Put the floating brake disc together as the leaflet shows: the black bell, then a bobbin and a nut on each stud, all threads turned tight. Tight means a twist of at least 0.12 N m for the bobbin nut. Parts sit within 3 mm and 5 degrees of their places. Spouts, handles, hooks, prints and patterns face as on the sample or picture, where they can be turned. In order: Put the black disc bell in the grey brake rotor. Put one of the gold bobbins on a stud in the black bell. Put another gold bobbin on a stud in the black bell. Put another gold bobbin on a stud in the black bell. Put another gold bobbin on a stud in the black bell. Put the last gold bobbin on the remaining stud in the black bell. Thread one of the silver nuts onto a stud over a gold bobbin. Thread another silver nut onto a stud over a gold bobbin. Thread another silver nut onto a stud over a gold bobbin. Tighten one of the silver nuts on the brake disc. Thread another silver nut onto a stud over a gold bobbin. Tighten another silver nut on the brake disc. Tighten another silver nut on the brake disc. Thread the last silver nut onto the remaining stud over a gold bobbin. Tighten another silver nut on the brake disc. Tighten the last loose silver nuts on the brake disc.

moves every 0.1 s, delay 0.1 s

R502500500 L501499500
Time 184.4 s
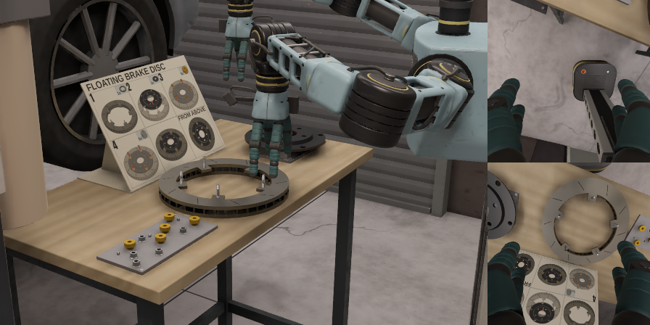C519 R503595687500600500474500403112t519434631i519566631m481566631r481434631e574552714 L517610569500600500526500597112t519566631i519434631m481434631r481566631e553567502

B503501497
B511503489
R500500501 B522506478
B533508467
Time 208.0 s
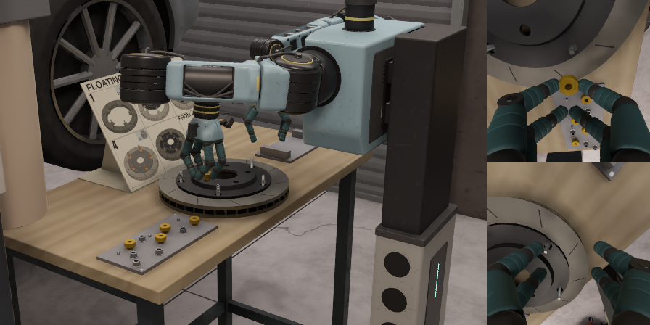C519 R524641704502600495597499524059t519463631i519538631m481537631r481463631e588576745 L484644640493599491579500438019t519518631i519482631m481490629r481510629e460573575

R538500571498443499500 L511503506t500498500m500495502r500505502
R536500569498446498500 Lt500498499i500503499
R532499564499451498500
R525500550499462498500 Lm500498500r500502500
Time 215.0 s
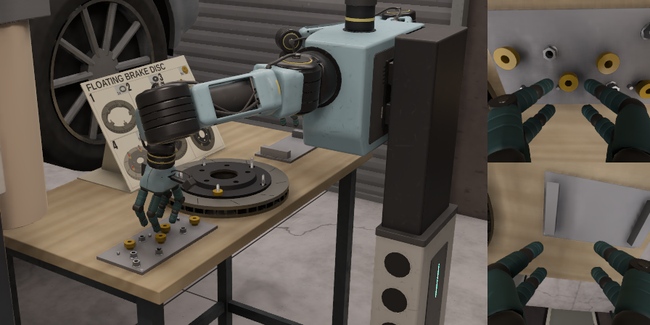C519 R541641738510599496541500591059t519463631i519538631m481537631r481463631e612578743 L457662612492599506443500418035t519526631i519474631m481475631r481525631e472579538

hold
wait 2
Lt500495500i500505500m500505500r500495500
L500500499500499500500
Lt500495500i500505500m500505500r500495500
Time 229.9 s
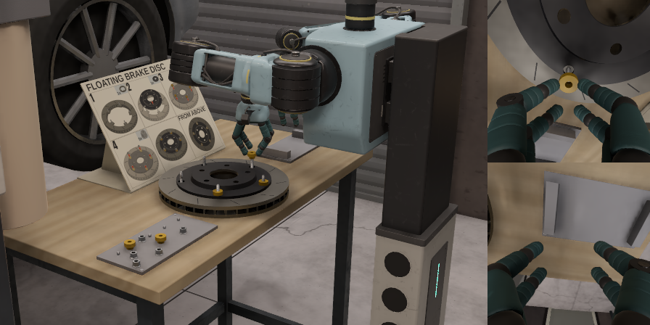C519 R541641738510599496541500591059t519463631i519538631m481537631r481463631e612577743 L511650698503599510403500525020t519518632i519481631m481485631r481515630e477578625

L500513498
L501512498i500503500
L501510499
L501507499
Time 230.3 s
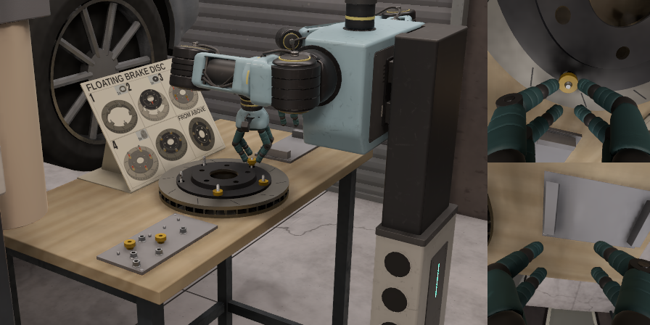C519 R541641738510599496541500591059t519463631i519538631m481537631r481463631e612577743 L511655698503599510403500525020t519518632i519481631m481485631r481515630e478580625

L500506499
L500504498
hold
hold
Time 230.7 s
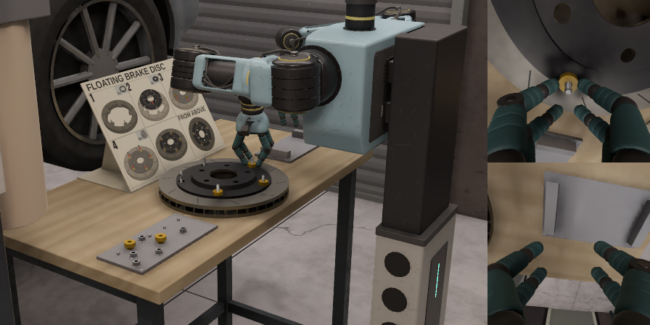C519 R541641738510599496541500591059t519463631i519538631m481537631r481463631e612577743 L511656698503599510403500525020t519518632i519481632m481485631r481515630e478581625

hold
Lt500499499i500502499
L500499499500499500500t500499500i500501500
Lt500501500i500499500m500499500r500501500
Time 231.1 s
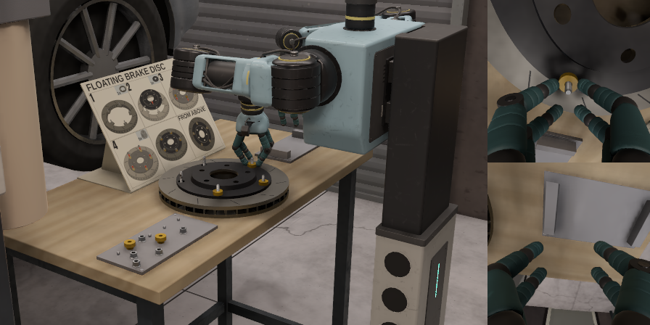C519 R541641738510599496541500591059t519463631i519538631m481537631r481463631e612577743 L511656698503599510403500525020t519518631i519481632m481485631r481515630e478581625

L500498499500500500500t500503500i500497500m500496500r500504500
L501493499t500506500i500495500m500494500r500506500
L500487497t500508499i500492499m500491500r500509500
L497477490500501500500i500495499e492485492
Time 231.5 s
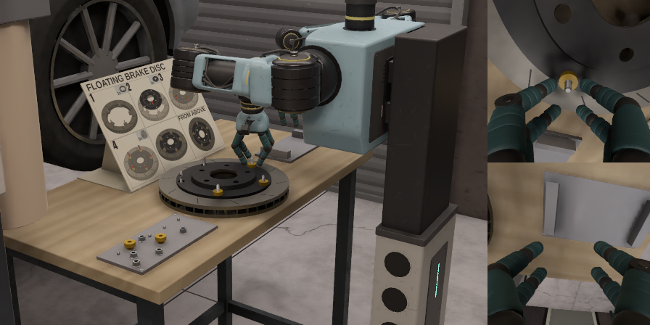C519 R541641738510599496541500591059t519463631i519538631m481537631r481463631e612577743 L511654698503599510403500525030t519523631i519477632m481480631r481520631e478580625

L491471480500502500500t500503499e485480482
L483473464500504500500m500497500e476481468
L475481449500505500500r500502500e470483453
Re499501501 L470490437500506500500
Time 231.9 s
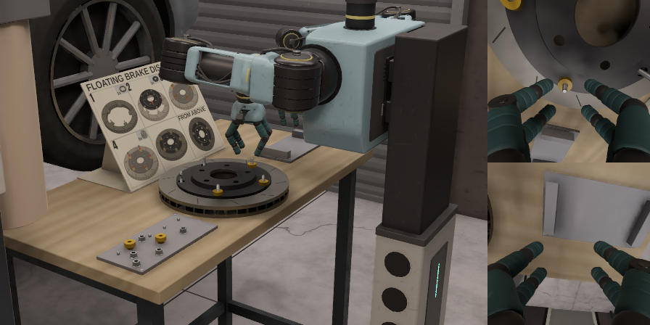C519 R542641738510599496541500591059t519463631i519538631m481537631r481463631e612577743 L506646687503599511404500529036t519526630i519474631m481475631r481525631e470573615

L467496431499507500500
L467498428499508500500
L467500428499508500500
L467500428499508500500
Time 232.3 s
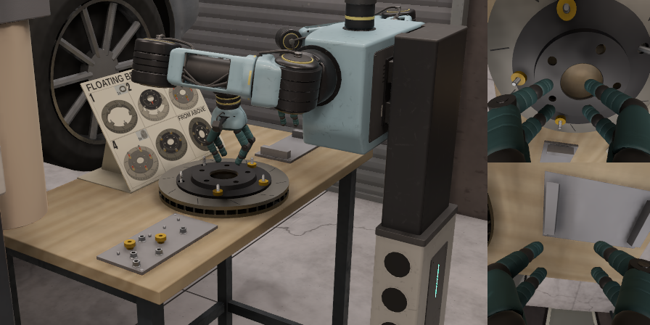C519 R541641738510599496541500591059t519463631i519538631m481537631r481463631e612577743 L494644663504599511407499537036t519526630i519474631m481475631r481526631e461571589

L467501428498507500500
L466501428498507500500
L466500428499507500500
L467500428499508500500e527504421
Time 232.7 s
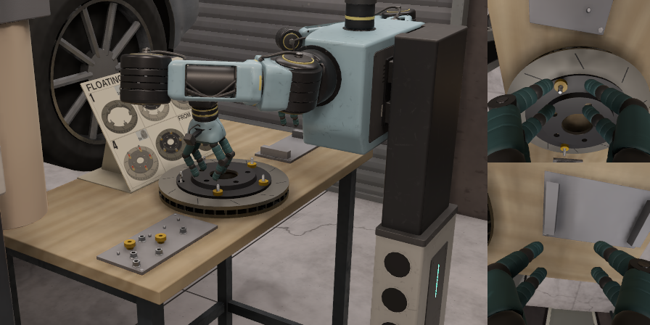C519 R541641738510599496541500591059t519463631i519538631m481537631r481463631e612577743 L481644638505599510411500545036t519526630i519474631m481475631r481526631e462572559

L467501428499508500500
L468507429499508500500
L469514431499507500500
L473525441499506500500
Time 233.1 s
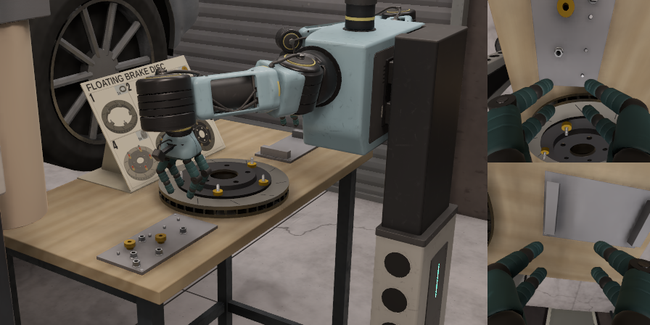C519 R541641738510599496541500591059t519463631i519538631m481537631r481463631e612577743 L469646613506599510415500553036t519526630i519474631m481475631r481526631e476576533

L478532453498505501500
L487531470
L494523484
L498513493
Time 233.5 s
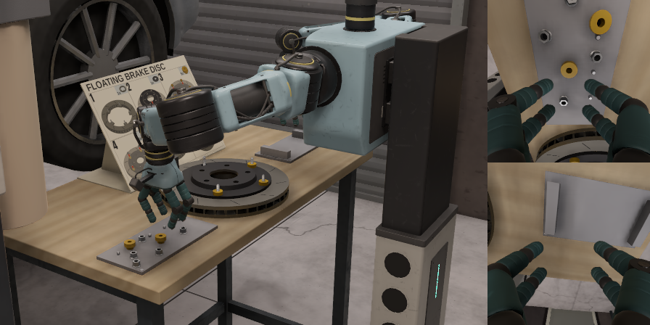C519 R541641738510599496541500591059t519463631i519538631m481537631r481463631e612577743 L463657601506599509418500557036t519526630i519474631m481475631r481526631e483579527

L500505498500500500500
hold
hold
hold
hold
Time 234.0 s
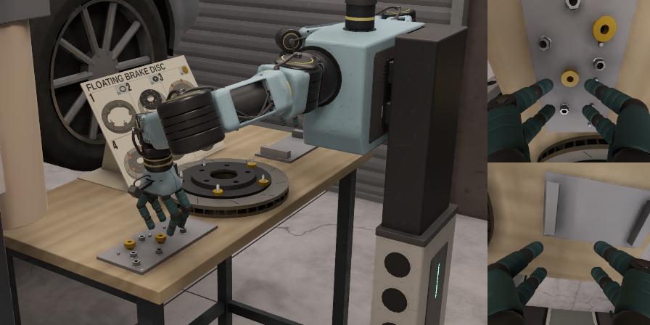C519 R541641738510599496541500591059t519463631i519538631m481537631r481463631e612577743 L463658600506599509418500557036t519526630i519474631m481475631r481526631e483579527

hold
L501500500
L501500501
hold
L501499500
hold
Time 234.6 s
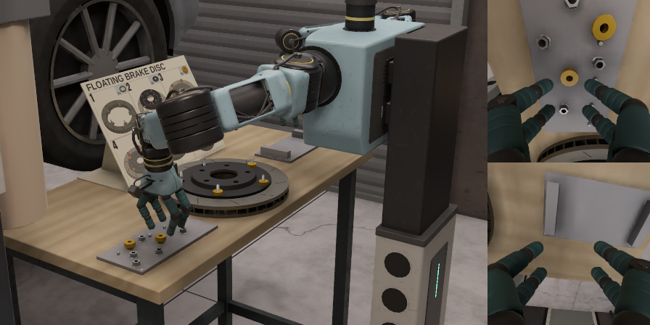C519 R541641738510599496541500591059t519463631i519538631m481537631r481463631e612577743 L463658601506599509418500557036t519526630i519474631m481475631r481526631e483579527

hold
L501506499
L501511500
L501513500
L501510500
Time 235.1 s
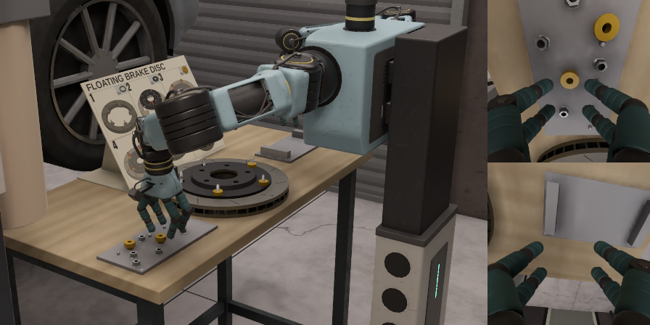C519 R541641738510599496541500591059t519463631i519538631m481537631r481463631e612577743 L463661601506599509418500557036t519526630i519474631m481475631r481526631e482580528

L501506499
hold
hold
hold
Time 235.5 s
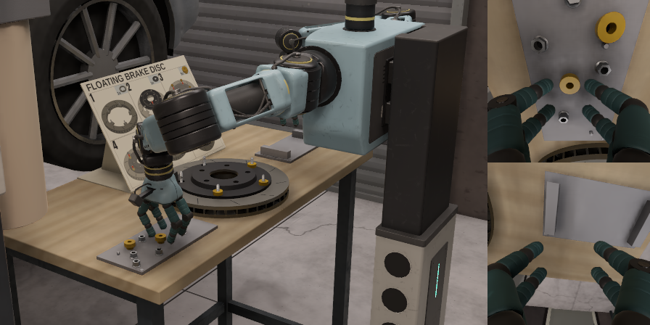C519 R541641738510599496541500591059t519463631i519538631m481537631r481463631e612577743 L463663601506599509418500557036t519526630i519474631m481475631r481526631e481580528

L500500500t500495500i500504500m500504500r500496500
L500500500500499500500t500491500
L500500500t500496500i500504500m500504500
Lt500496500i500504500m500504500r500496500
Lt500498500i500504500m500504500r500496500
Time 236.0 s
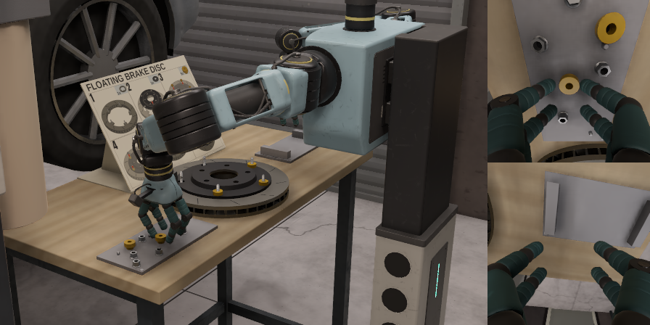C519 R541641738510599496541500591059t519463631i519538631m481537631r481463631e612577743 L463663601506599509417500556026t519520631i519478631m481478631r481522631e481580528

L501499499500501501500i500504500m500504500
Lt500501500i500501500m500501500r500500501
L501498500t500489496i500518493m500517493r500483494
L501493500t500478490i500533483m500532483r500468483
